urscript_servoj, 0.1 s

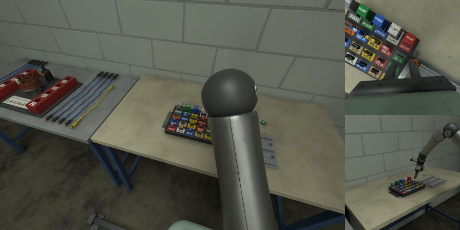R joints -37 39 -39 101 -129 -41 -65, 618 112 88, 26 16 -95, 57 -82 1, 34. Torso joints 518. Base. Camera 11 173 688, 67 20 -71, 28 -96 0
servoj([-0.6428, 0.6831, -0.6798, 1.7594, -2.2509, -0.7103, -1.1287])
rq_move(177)
set_torso([0.518])
set_base([0.000, 0.000, 0.0000])

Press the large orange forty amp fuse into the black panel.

servoj([-0.5409, 0.7992, -0.6690, 1.5979, -2.3741, -0.8840, -1.2413])
set_base([0.000, 0.000, 0.0001])
